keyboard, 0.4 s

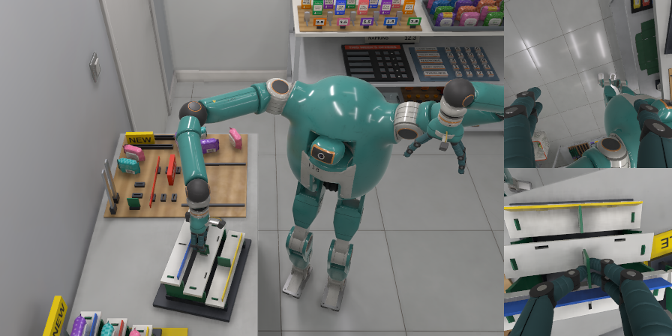R -181 1372 954, -2 99 -14, -24 -14 -96, 0, tips 0 -8 145, 12 7 146, -12 7 146. L 497 1020 990, 0 100 0, -93 0 38, 126, tips 0 75 145, 12 -74 147, -12 -74 147. Base. Camera 1543, -1 73 69, 100 1 0

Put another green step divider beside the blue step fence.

R> f14
